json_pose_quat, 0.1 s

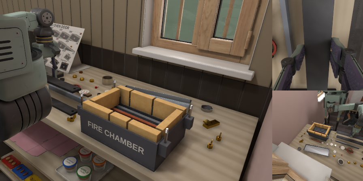R 552 383 126, 0 0 -100, -100 0 0, 44. Base. Camera 57 -407 463, 76 51 -41, 57 -82 6
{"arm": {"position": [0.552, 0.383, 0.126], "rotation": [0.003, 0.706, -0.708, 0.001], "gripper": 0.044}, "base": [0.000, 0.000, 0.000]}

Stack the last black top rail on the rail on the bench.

{"arm": {"position": [0.548, 0.399, 0.082], "rotation": [0.000, 0.709, -0.706, -0.001], "gripper": 0.034}}
